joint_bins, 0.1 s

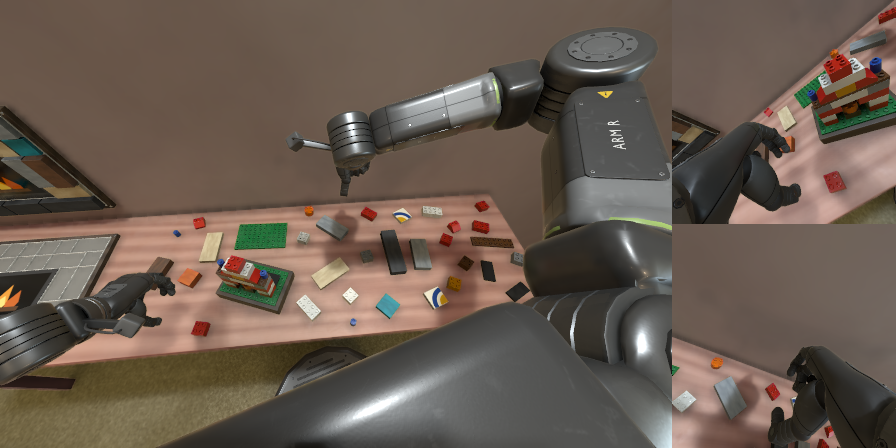R joints 105 43 -114 117 -123 82 -71, 465 -198 235, 0 1 -100, 88 -48 0, 30, tips 15 14 111, 16 76 107, 6 44 74, -10 40 66, -21 39 59. L joints 93 80 -123 134 33 -44 61, 342 275 140, 0 0 -100, -96 29 0, 47, tips 15 -15 124, 24 -76 125, 6 -78 125, -10 -40 66, -21 -39 59. Torso joints 382. Base. Head -20 54. Camera 60 -24 665, 55 -20 -81, -34 -94 0

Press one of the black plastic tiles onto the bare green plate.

129 135 121 134 125 131 141 66 128 129 127 128 128 128 128 128 128 128 128 128 128 128 128 118 124 125 126 111 134 135 113 128 127 128 128 128 128 128 128 128 128 128 128 128 128 128 127 128 128 128 128 128
